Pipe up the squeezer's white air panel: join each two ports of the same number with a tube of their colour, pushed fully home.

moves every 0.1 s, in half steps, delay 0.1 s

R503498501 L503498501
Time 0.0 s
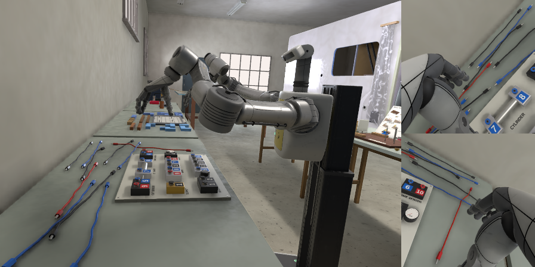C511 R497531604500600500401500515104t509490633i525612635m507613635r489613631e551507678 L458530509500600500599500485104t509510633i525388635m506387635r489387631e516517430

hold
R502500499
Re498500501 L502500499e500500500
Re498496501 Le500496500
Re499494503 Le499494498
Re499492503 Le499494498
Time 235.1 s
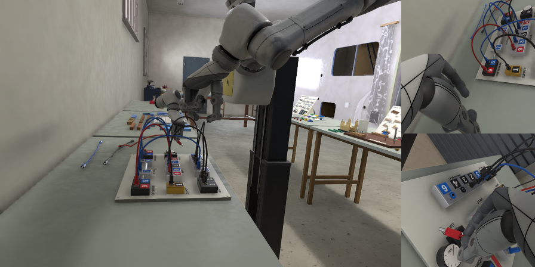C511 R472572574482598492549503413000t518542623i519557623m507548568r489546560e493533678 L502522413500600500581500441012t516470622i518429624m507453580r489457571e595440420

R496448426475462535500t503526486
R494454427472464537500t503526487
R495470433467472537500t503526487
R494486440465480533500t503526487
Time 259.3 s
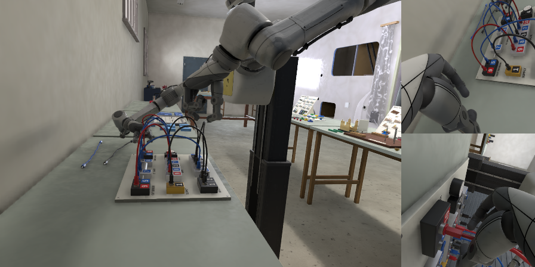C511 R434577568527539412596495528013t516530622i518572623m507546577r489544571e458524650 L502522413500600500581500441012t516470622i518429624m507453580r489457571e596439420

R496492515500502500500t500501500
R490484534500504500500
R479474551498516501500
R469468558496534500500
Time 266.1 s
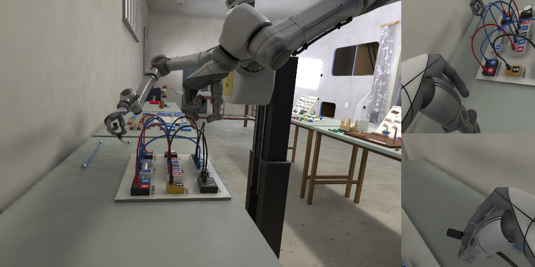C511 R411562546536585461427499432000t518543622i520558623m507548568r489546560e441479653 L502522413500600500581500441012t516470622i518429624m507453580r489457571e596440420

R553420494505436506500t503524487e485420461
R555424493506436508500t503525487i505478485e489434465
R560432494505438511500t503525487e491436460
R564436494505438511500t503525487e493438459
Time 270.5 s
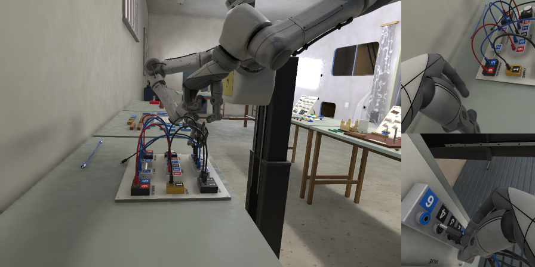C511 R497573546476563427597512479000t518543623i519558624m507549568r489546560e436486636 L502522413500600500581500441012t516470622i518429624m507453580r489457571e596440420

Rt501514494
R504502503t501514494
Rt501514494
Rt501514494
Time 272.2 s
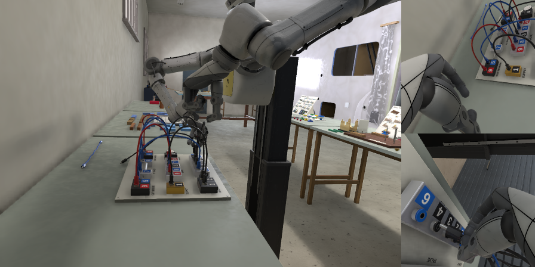C511 R496572544476565427597512479000t518543623i519558624m507549568r489546560e435485633 L502522413500600500581500441012t516470622i518429624m507453580r489457571e596440420

R500498496t501514494
Rt501514494
Rt501514494
Rt501514494
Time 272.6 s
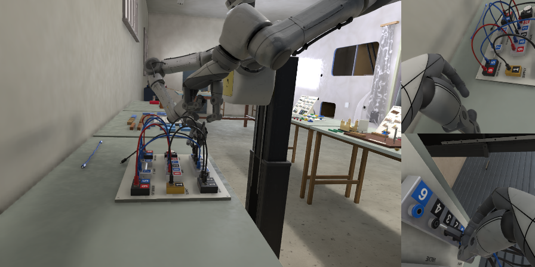C511 R496572542477565428597511479000t518543623i519558624m507549568r489546560e435486633 L502522413500600500581500441012t516470622i518429624m507453580r489457571e596440420

Rt501514494
R503500501t501514494
R502502504t501514494
R502504504t501514494
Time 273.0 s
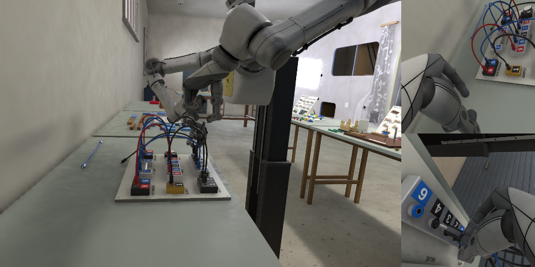C511 R496572542477565428597511479000t518543623i519558624m507549568r489546560e435486633 L502522413500600500581500441012t516470622i518429624m507453580r489457571e596440420

R502506504t501514494
R504506503t501514494
R504504503t501514494
R503504501t501514494
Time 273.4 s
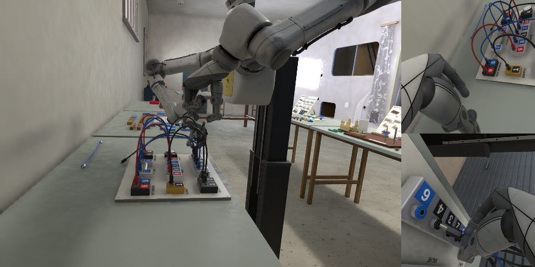C511 R496573542477565428597511479000t518543623i520558624m507549568r489546560e436487634 L502522413500600500581500441012t516470622i518429624m507453580r489457571e596440420

R502504504t501514494
R502500508t501514494
R505498513t501514494e497490495
R506498517t501514494e498490496
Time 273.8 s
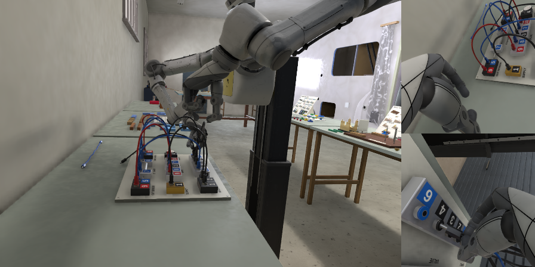C511 R496574543477565428597511479000t518543623i520558624m507549568r489546560e436488635 L502522413500600500581500441012t516470622i518429624m507453580r489457571e596440420

R505498515t502516493i503487493e502496508
R505500515t501514494i502488494e505502513
R505500515t502514494e504502512
Rt502514493e502502508
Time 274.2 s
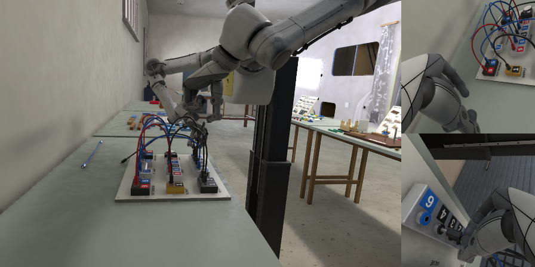C511 R497574546477565428597511479000t518543623i519558624m507549568r489546560e436487636 L502522413500600500581500441012t516470622i518429624m507453580r489457571e596440420

Rt502514494e501502502
Rt502514494e501502502
Rt502514494e500500500
Rt502514494i503487493e500500496
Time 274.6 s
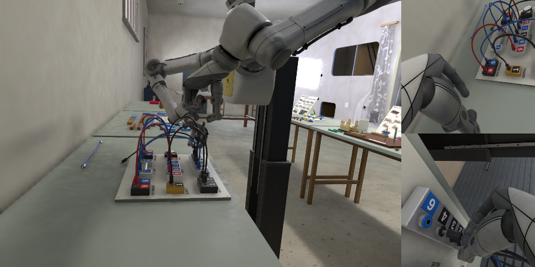C511 R497574547477565428597511479000t518543623i519558624m507549568r489546560e436487637 L502522413500600500581500441012t516470622i518429624m507453580r489457571e596440420

Rt502514494e499500498
Rt502514494e501502502
Rt502513494e501502502
Rt501513494
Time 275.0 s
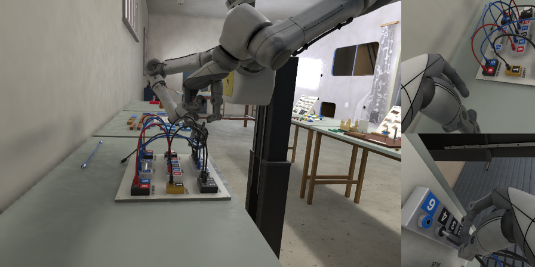C511 R497574547477565428597511479000t519546623i526554623m507549568r489546560e436487637 L502522413500600500581500441012t516470622i518429624m507453580r489457571e596440420

Rt502514493i496489494
Rt501510495i495493496
Rt501510495m500499502r500500502
R504496503t502509496m500499500r499500500
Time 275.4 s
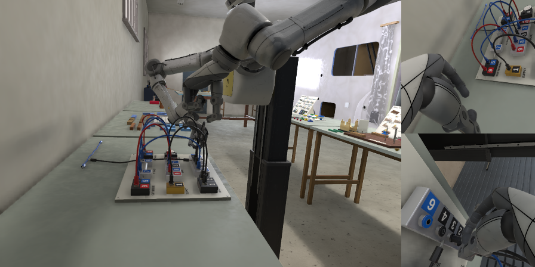C511 R497574547477565428597511479000t519545623i520556624m507549568r489546560e436487637 L502522413500600500581500441012t516470622i518429624m507453580r489457571e596440420

R502492504t501507497i500494497m500501497r499501498
Rt500503498i499499498m500501497r500501498
R503496501t500502499i499500499m500499503r500499502
R503498501t501503498m500498506r501498505
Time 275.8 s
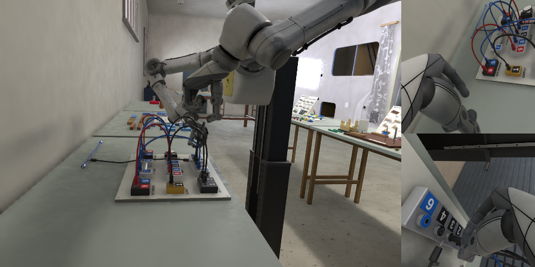C511 R497573547477565428597511479000t519544623i520556624m507549566r489547559e436486637 L502522413500600500581500441012t516470622i518429624m507453580r489457571e596440420

Ri501498499m500499506r500498505
hold
Rm500500502
Rt500499499i500501499m500500502r500499502
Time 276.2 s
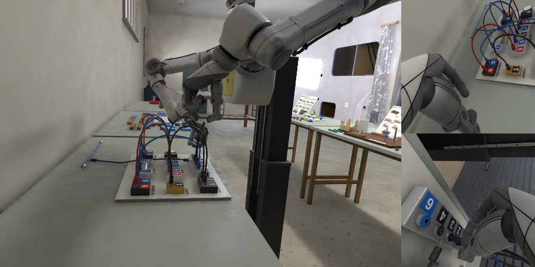C511 R497573547477565428597511479000t519544622i521557623m507548573r489545565e436486637 L502522413500600500581500441012t516470622i518429624m507453580r489457571e596440420

Rt499491500i499509501m500499505r500499504
Rt498485500i499515501m500500506r500499506
Ri498513501m500500505
hold
R502498504
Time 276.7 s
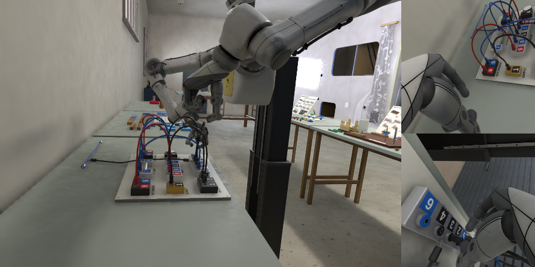C511 R497573547477565428597511479011t517532622i519570624m507547579r489544570e436486637 L502522413500600500581500441012t516470622i518429624m507453580r489457571e596440420

R505486513
R505470529500498500500t500501500i499499499
R500458545502492499500e550514625
R489454562504486500500i500499500e592540687
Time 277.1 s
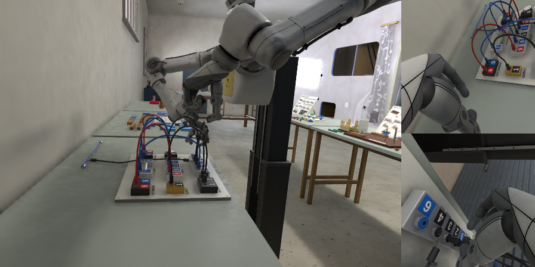C511 R497570549478565428597511480014t516529622i518572624m507547580r489544571e437483640 L502522413500600500581500441012t516470622i518429624m507453580r489457571e596440420

R469458585509476500500
R448462600513464498500
R426470598514454497500t500501500i500499500
R409482591517448498500
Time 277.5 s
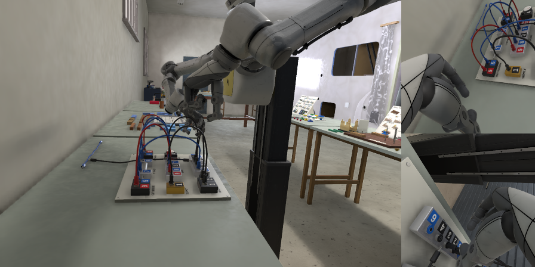C511 R492561566491570429599511498013t516530622i518571624m507547580r489544571e456485674 L503522414500600500581500441012t516470622i518429624m507453580r489457571e596440420

R395494576522444500500
R386504558529442503500
R379512536532440511500e422464398
R378520515535442516500 Le500500500
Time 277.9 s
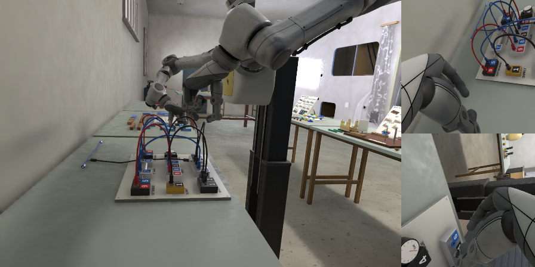C511 R471560584518580443592508539012t516531622i518571624m507547580r489544571e453476672 L502522413500600500581500441012t516470622i518429624m507453580r489457571e596440420

R378526494535444520500
R378530481535446525500
R382536470532448528500
R382536461529448535500
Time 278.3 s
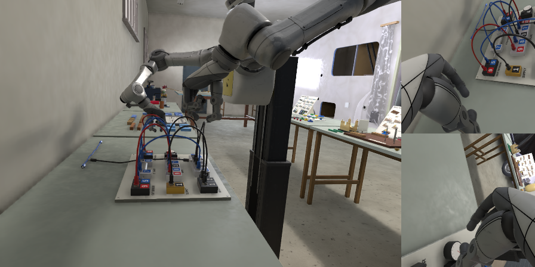C511 R445566585525593473567504574012t516531622i518571624m507547580r489544571e437472645 L502522413500600500581500441012t516470622i518429624m507453580r489457571e596440420

R385536455526450538500
R390536450523454542500
R394532441520462548500
R398530435516468554500
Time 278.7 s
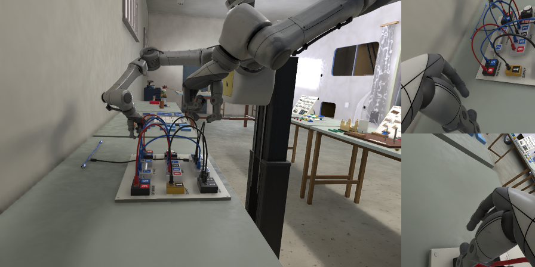C511 R420575577506600497536500593012t516531622i518571624m507547580r489544571e432473616 L502522413500600500581500441012t516470622i518429624m507453580r489457571e596440421

R408526428515474555500
R420522422511484557500
R433522422509490554500
R445526431506494548500
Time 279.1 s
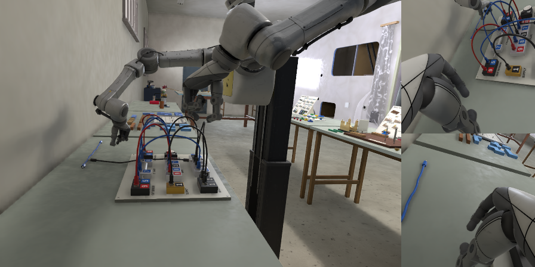C511 R398581563468595506518499598012t516531622i518571624m507547580r489544571e434478591 L502522413500600500581500441012t516470622i518429624m507453580r489457571e596440421

R456530444504496538500
R469536460503498528500
R480536474501498520500
R491530487499498512500
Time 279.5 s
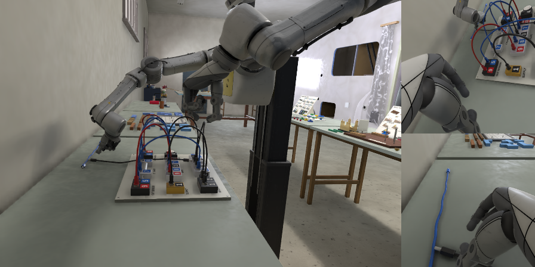C511 R386587551444583510516499599012t516531622i518571624m507547580r489544571e442491574 L502522413500600500581500441012t516470622i518429624m507453580r489457571e596440421

R497520495
hold
hold
hold
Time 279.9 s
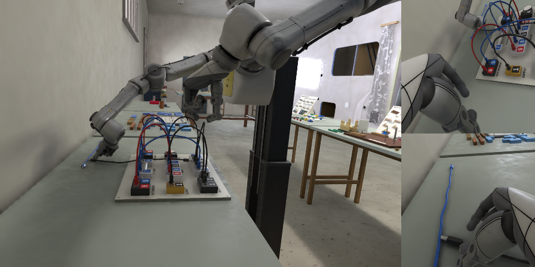C511 R385592549440580509515500599012t516531622i518571624m507547580r489544571e446497570 L502522413500600500581500441012t516470622i518429624m507453580r489457571e596440421

R501500502
R500508500500502500500
R501516497500504500500
R501520497500504500500
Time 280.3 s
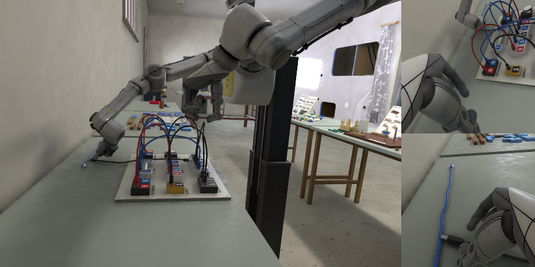C511 R384593549440580510516500599012t516531622i518571624m507547580r489544571e447499569 L502522413500600500581500441012t516470622i518429624m507453580r489457571e596440421

R501518502500504500500t500501500i500498500e524544490
R501514502t500502500i500498499
R501512506t501510497i502490496m500500498r500500498
R502506504t500502500i500498500m500500501r500500501
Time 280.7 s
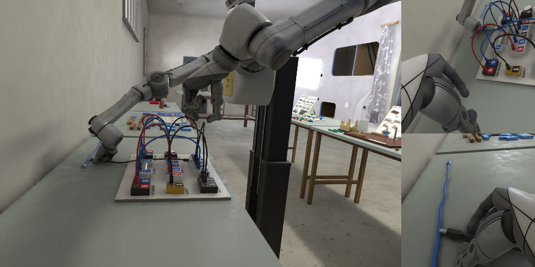C511 R384597548441580512519499598010t517532622i518570624m507547580r489544571e451506567 L502522413500600500581500441012t516470622i518429624m507453580r489457571e596440421

Rt500505499i501495498m500500499r500500499
Rt499497502i499503502m500500501r500500501
Ri499501501
Rt500500502i500498502m500500501
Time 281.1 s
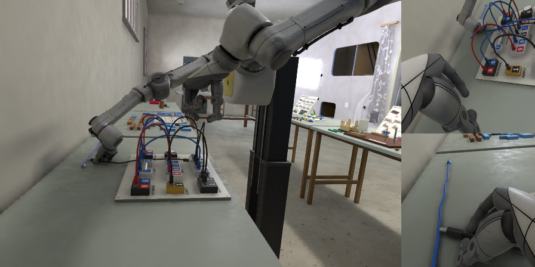C511 R384598548441580511519500598003t518537620i519565622m507547579r489544571e452507567 L503522413500600500581500441012t516470622i518429624m507453580r489457571e596440420

Rt500501502
Ri500497501
Rt500503501i500496501
Rt500503501i500496501
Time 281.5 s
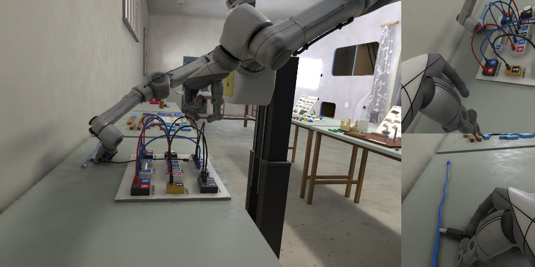C511 R384597548441580511519500598001t518538622i519562623m507547580r489544571e452507567 L503522413500600500581500441012t516470622i518429624m507453580r489457571e596440420

Rt500503501i500495501
Rt500504501i500495500
Rt501504500i501495499
Rt501505500i501494499
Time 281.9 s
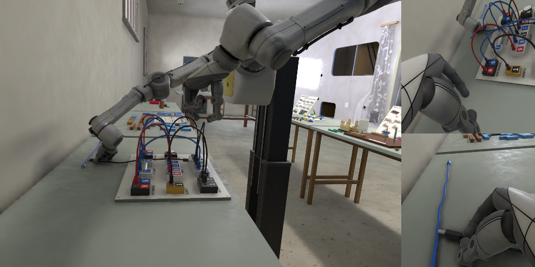C511 R384597548441580511519500598000t518540623i519558624m507547580r489544571e452507567 L503522413500600500581500441012t516470622i518429624m507453580r489457571e596440420

Rt500505498i501494497
Rt502515494i503486491m500500497r500500498
Rt503523489i505478485r500500497
Rt503525488i505477484m500500496r500500497
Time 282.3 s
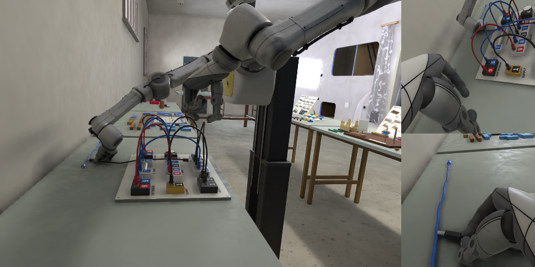C511 R384597548441580511519500598000t518541622i519557623m507547578r489544570e452507567 L502522413500600500581500441012t516470622i518429624m507453580r489457571e596440420

Rt503525489m500500497r500500497
Rt503525489m500500497r500500497
Rt503525489m500500497r500500497
Rt503524489m500500497r500501497
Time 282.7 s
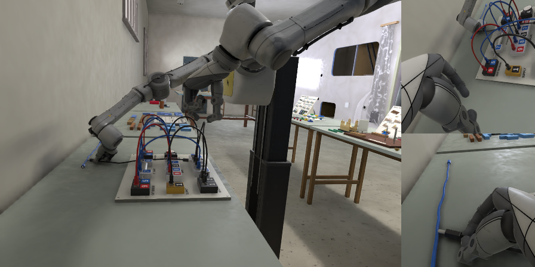C511 R384597548441580511519500598000t518541622i520556623m507547574r489544566e452507567 L503522413500600500581500441012t516470622i518429624m507453580r489457571e596440420

Rt503524489m500500497r500501497
R503500505t503524489m500500497r500501497
R499482507501502502500t503524489m500500497r500501497
R495456512t503524488m500501497e473470522
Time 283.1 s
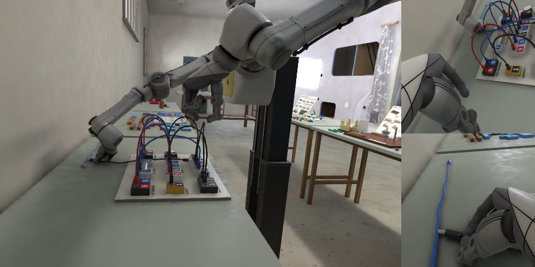C511 R384597548441580511519500598000t518542622i520557624m507547570r489545562e452507567 L502522413500600500581500441012t516470622i518429624m507453580r489457571e596440420

R485432523501504506500t502522489i504478485r500501499
R477422534501506511500t502518492i504482489m500501498r500501499
R469414545503508514500t502521490i504480486m500501499
R462410553505510518500t503523489i505478485
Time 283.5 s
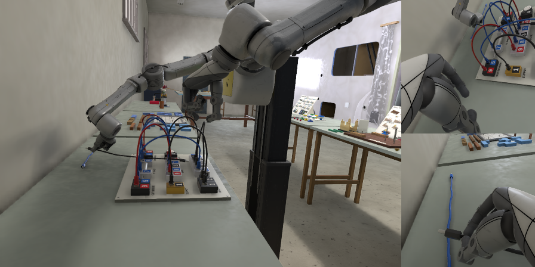C511 R379583553437576514522500598000t518541622i519557624m507548567r489546560e444496575 L502522413500600500581500441012t516470622i518429624m507453580r489457571e596440421

R456408558505512520500t503524488i506477484
R451410563505514518500t503524488i505477484
R453412562506512517500t503522490i505479486
R456414563507512519500t502517493i504484490r500501499
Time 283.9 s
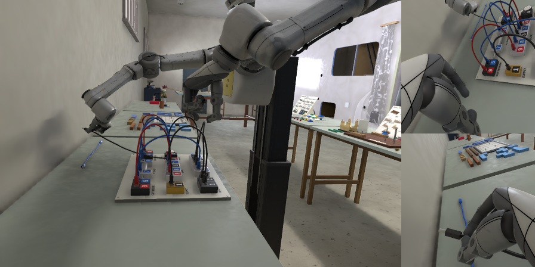C511 R369563566428566522530501595000t518542622i520556624m507549567r489546560e437482583 L502522413500600500581500441012t516470622i518429624m507453580r489457571e596440421

R455414565507514519500t501512495i502487493
R457416566507514519500t501511496i502489494
R459418570507514514500t501511496r500500501
R465420578505516511500t501511496i500488493
